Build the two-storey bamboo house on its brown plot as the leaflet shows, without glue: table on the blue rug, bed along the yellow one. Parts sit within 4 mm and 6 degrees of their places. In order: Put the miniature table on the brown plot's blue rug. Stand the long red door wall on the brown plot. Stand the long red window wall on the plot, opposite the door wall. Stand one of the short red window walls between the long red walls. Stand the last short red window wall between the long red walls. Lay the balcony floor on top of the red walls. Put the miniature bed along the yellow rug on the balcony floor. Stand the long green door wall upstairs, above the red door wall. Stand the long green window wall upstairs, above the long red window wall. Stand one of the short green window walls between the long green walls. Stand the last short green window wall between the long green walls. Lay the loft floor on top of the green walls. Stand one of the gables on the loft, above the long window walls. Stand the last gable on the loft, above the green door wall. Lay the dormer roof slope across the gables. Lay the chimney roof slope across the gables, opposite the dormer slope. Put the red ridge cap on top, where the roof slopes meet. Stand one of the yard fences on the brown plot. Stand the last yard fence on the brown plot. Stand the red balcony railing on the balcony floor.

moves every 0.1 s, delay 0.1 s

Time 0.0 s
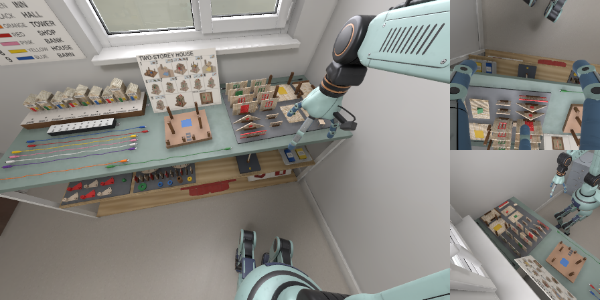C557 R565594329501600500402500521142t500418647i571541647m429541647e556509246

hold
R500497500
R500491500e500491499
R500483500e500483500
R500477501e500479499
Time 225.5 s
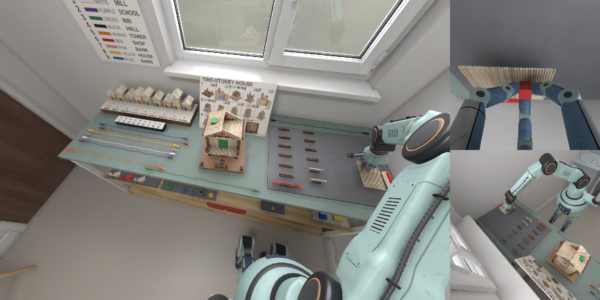C557 R674658332542590493559478578014t500483646i514509646m491505644e600551284

R463457510500500503500t500509496i492490495m505497497
R454465512500499505500t500510495i491489494m506496496
R447473513500499507500
R444479514500499507500i490489494
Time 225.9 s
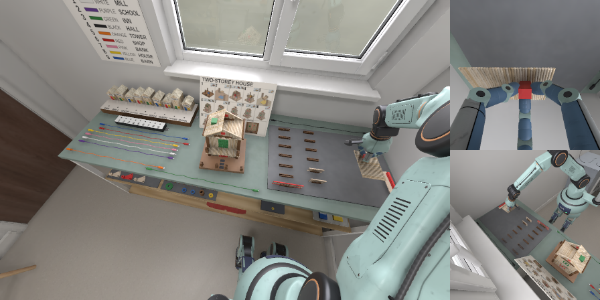C557 R655642337537593494560481578013t500484646i514508646m492505643e589538281

R443484515500500507500m505497497
R443486515500500507500
R442487515500499506500
R441487515501499506500
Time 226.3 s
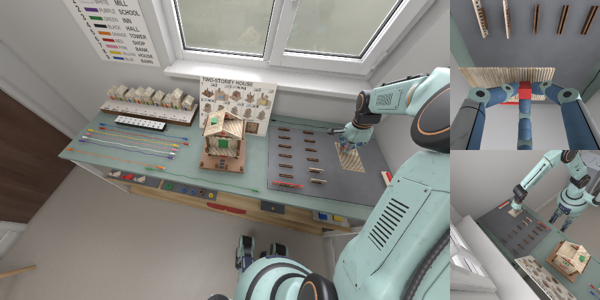C557 R630636343529596495560486579013t500483646i514508646m491505643e578531280

R442488515501500507500
R442487515500499507500t500511495i491488493
R442487515500499506500
R441487516501499506500
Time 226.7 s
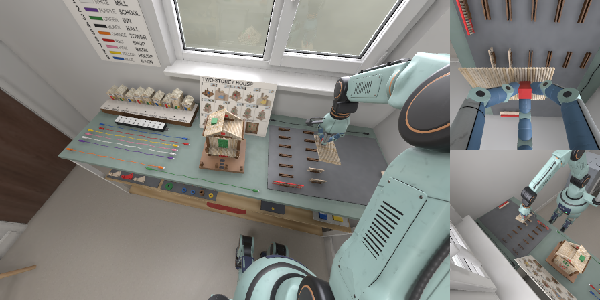C557 R605630350521598497560490579013t500483646i514508646m492505643e569528279

R442487515500500507500
R442487515500500507500
R442487515500499506500
R441487516501499506500
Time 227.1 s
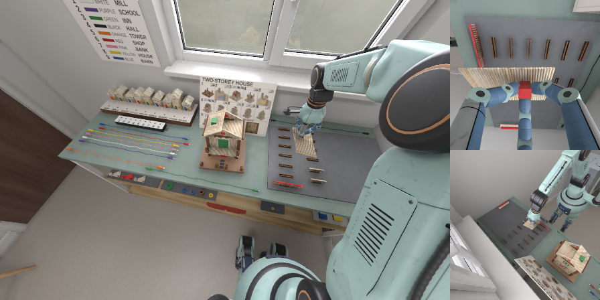C557 R580624356512599497560494580013t500483646i515508646m492505643e561527280

R441487515501499507500t500510496m504497498
R443487515500499507500
R443488515500499506500
R443488515500500506500t500511495
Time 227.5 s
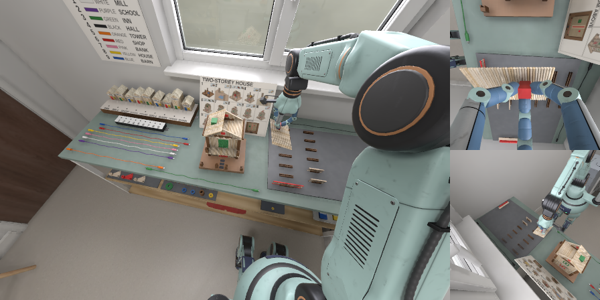C557 R555619363504600498559499580013t500483646i515508646m492504643e554528282

R442487515501500506500
R442488515501499507500t500510495i492489495m502498499
R443489514500499507500t500511495i491489494m503497498
R447491514500499507500
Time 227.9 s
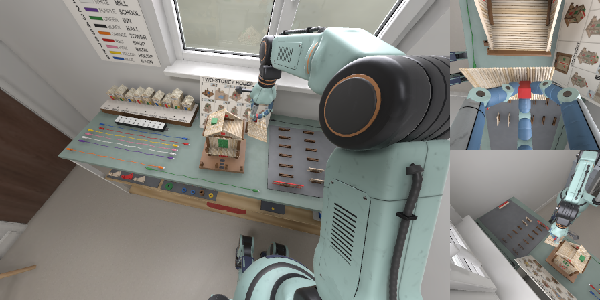C557 R529613369495600499559504581013t500483646i515508646m491504643e546532286

R453494512501499506500t500512494
R464499509501500504500i491488493
R476503506
R489503504t500509496i492490495m501498499
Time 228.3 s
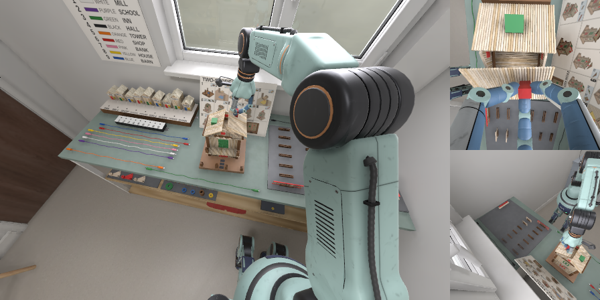C557 R513612374489599500558507581013t500483646i515508646m491504643e540538290

Rt500507497i494492496m499499500
hold
Rt501509496
R500501500
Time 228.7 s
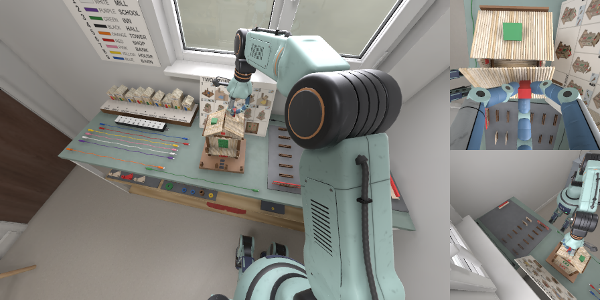C557 R512613374489599500558507581014t500483646i515508646m490504644e539538291

R500505501498502499500
R500509502497504499500i493491495m502499499
R499510503498504499500t501510495
R500509502498503499500i492491495
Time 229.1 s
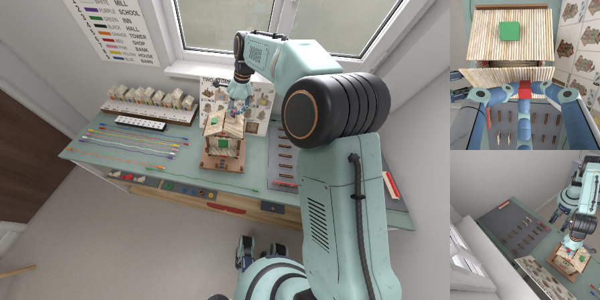C557 R512616375490599497562508578014t500483646i515508646m490504644e539541293

R500507500i492490495m502499499
R500507500
hold
R500502500t501510495i491489494m503499498
